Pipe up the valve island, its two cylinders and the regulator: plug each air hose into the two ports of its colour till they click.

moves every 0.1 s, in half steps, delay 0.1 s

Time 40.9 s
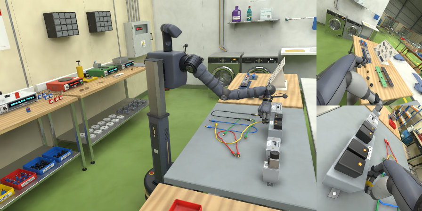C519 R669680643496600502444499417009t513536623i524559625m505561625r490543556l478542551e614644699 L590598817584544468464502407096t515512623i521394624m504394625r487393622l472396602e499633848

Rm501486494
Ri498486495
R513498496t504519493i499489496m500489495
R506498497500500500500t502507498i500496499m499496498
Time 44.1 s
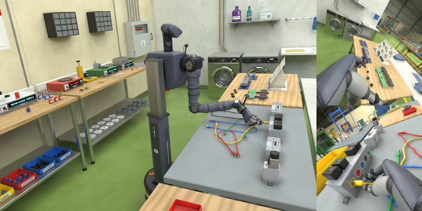C519 R661682646578550463457500410000t515538626i525553626m506554626r490540566l479539560e557667703 L591598817584545469464502407096t515512623i521394624m504394625r487393622l472396602e499633848

Rt500505498i499497499m500497499
Rt502521492i497489496m499491495r500500498l500500498
Rt504536483i494482492m498484490r500500497
R509500497t506546474i492478489m497479487l501500497
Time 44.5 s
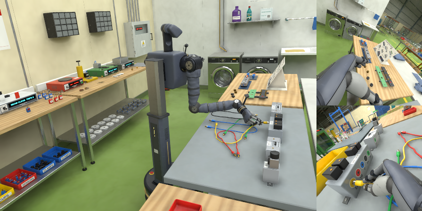C519 R661682646578550463457500410000t515538625i524549625m507552626r490540565l479539559e557667703 L591598817584545469464502407096t515512623i521394624m504394625r487393622l472396602e499633848

R517500495m498480487r500500497l501501497
R527502491t506539479i495487493m498482489r500500497
R530500485t507538478r500500497l501501498
R535498484t508536480r500500497l500500498
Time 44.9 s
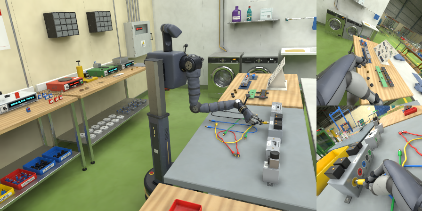C519 R663682646578550463457500410000t512544624i522542622m506550624r490540562l479540556e559667703 L590598817584544468464502407096t515512623i521394624m504394625r487393622l472396602e499633848

R539498483t507531484i497491496m499486493l500500498
R539498483t506526488i498494497m499488495r500501498
Rt505521491i499497498m500491496l500501499
Rt505519492i500499499m499492496r500502499l500501500
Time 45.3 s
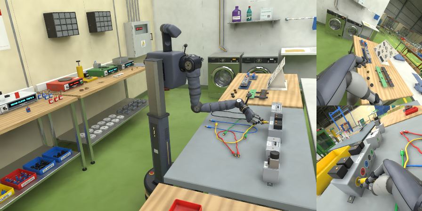C519 R666682645578550463457500410000t512543624i521540622m507550624r490541559l479540553e562667703 L590598818584544468464502407096t515512623i521394624m504394625r487393622l472396602e499633848

Rt505521491i499499499m498491496r500501500
Rt506522491
Rt506522490i499498499m500490495
Rt506523490i499497499m500489495
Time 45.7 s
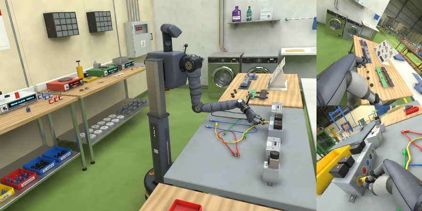C519 R667682645578550463457500410000t512544624i521541622m505551625r490542559l478541553e563667703 L590598818584544468464502407096t515512623i521394624m504394625r487393622l472396602e499633848

Rt506524489i499496498m499489494
Rt506525488i498496498m498488494
Rt506526488
Rt507526487m502488493
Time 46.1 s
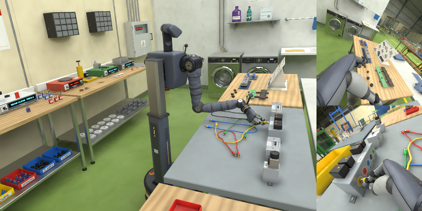C519 R668682645578550463457500410000t511545623i521541622m503550625r490542559l478541553e564667702 L591598817584544468464502407096t515512623i521394624m504394625r487393622l472396602e499633848

Rt507527486i499493496
Rt508528486i499493496m501486492r500500499l500500499
Rt508529485m500485491
Rt508530485m500484491
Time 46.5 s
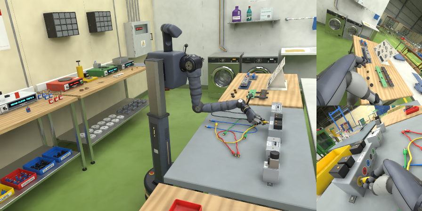C519 R668682645578550463457500410000t511545623i520537620m505551625r490542558l478541553e564667702 L591598817584544468464502407096t515512623i521394624m504394625r487393622l472396602e499633848

Rt507531484i499496498
Rt508531483m499483490
Rt508532482i498494497m499482489r499500499
hold
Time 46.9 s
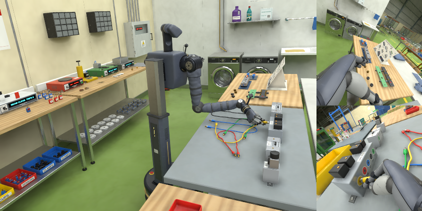C519 R668682645578550463457500410000t511546623i520538621m505552626r490542558l478541553e564667702 L591598817584545468464502407096t515512623i521394624m504394625r487393622l472396602e499633848

Rt509533480i497492495m499481488l500501499
R499496496t509534480r500500499
R490498504t509535479i497492495m499480488
R480498511t509535478m499480487
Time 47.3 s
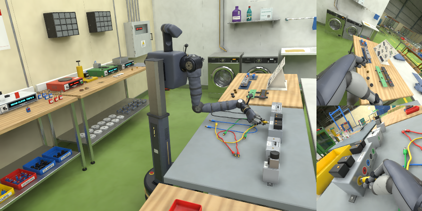C519 R668682645578550463457500410000t512547623i520538621m506552626r490543557l478542552e563667702 L591598817584545468464502407096t515512623i521394624m504394625r487393622l472396602e499633848

R468496513t509536478m498479487r500501499e470500495
R474496510e475500488
R487498504e489500491
Rt507531482i497492495m498480488r500500499
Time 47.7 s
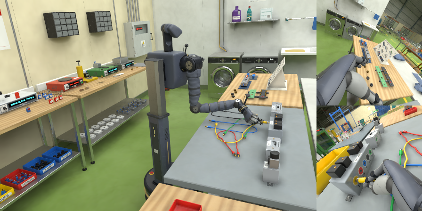C519 R663682647579549463457500410000t512548622i521539621m506553626r490543557l478542552e558667702 L591598817584545468464502407096t515512623i521394624m504394625r487393622l472396602e499633848

Rt507528484i497493496m498481489
Rt506524488i498495498m498484491r500499500
Rt505519491i499498499m499486492r500499501l501499501
Rt504514494i499499500m499488494r500499502
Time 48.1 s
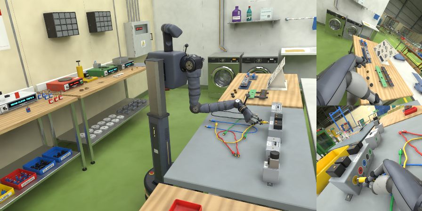C519 R663682647578550463457500410000t513548623i522541622m507553627r490543557l478542552e558667702 L591598817584545468464502407096t515512623i521394624m504394625r487393622l472396602e499633848

Rt504516493i499498499l501499502
Rt505517492i499497498m499487493l500500501
Rt505519492i498496498r500500499
R500498500t505520491i498496498m497486492l500500499
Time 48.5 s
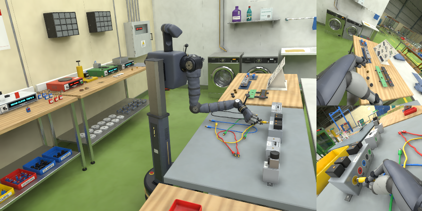C519 R663682647578550463457500410000t513547623i522541622m508554627r490542559l478541553e558667702 L591598817584545469464502407096t515512623i521394624m504394625r487393622l472396602e499633848

Rt505519491
R503500500t505517492i499496498m498486492r500501499l500501499
R506502500t506521490i498494497m500485492r500501499l500501499
R510502499t506523489i498493496m499484491r500501499
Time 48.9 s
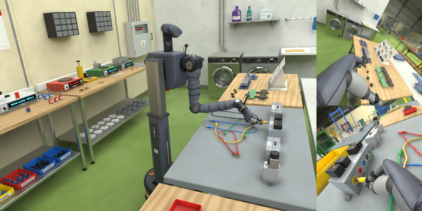C519 R663682647578550463457500410000t512548623i521542622m507554627r490543557l478541552e558667702 L591598817584545469464502407096t515512623i521394624m504394625r487393622l472396602e499633848

R514502498t506524488i498492496m496482490
Rt507525487l501500500
Rt507526486i498492496m496481489
Rt507527486m496480489r500499500
